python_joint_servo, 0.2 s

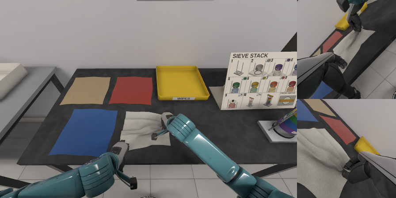R joints 24 16 -44 110 -2 -83 43, 456 -81 794, 0 0 -100, 100 7 0, 0, tips 17 49 120, 22 63 125, 4 63 124. L joints 21 33 -66 136 -4 -96 66, 308 101 804, -7 0 -100, -100 7 7, 83, tips 15 3 125, 21 -96 125, 4 -95 125. Torso joints 299. Base. Head 0 48. Camera 150 0 1352, 67 0 -74, 0 -100 0
right.servo_j([0.423, 0.280, -0.774, 1.926, -0.029, -1.452, 0.757])
right.gripper.move(0.000)
right.move_thumb(0.017, 0.049, 0.120)
right.move_index(0.022, 0.063, 0.125)
right.move_middle(0.004, 0.063, 0.124)
left.servo_j([0.372, 0.582, -1.144, 2.376, -0.076, -1.681, 1.147])
left.gripper.move(0.083)
left.move_thumb(0.015, 0.003, 0.125)
left.move_index(0.021, -0.096, 0.125)
left.move_middle(0.004, -0.095, 0.125)
torso.move(0.299)
base.move(0.000, 0.000, 0.000)
head.move(0.001, 0.839)

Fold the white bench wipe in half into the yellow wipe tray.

right.servo_j([0.423, 0.280, -0.774, 1.924, -0.029, -1.451, 0.757])
right.move_thumb(0.019, 0.068, 0.110)
right.move_index(0.021, 0.046, 0.118)
right.move_middle(0.004, 0.055, 0.121)
left.servo_j([0.391, 0.572, -1.128, 2.390, -0.061, -1.707, 1.133])
left.gripper.move(0.084)
left.move_index(0.021, -0.097, 0.125)
left.move_middle(0.004, -0.096, 0.125)
